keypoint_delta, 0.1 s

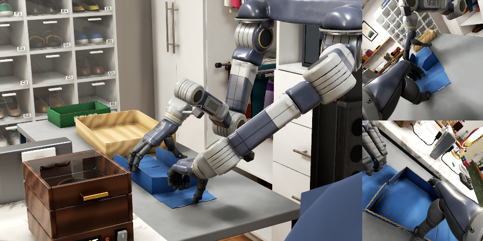R -75 570 1651, 1 100 0, -88 1 -47, 96, tips 14 -36 106, 21 127 109, 4 129 109, -13 126 109, -29 120 89. L 10 580 1484, -17 93 32, 44 37 -82, 43, tips 15 -18 124, 21 -76 125, 4 -76 125, -13 -77 122, -27 -79 109. Base. Camera 1466, -1 25 97, 100 2 0

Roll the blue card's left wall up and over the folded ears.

R501507501497502498497498498t502505504i500500500m500500500r500499501l500500500 L496501508501502497497498504t500501501i500500500m500499500r500500500l500500500 B500500500
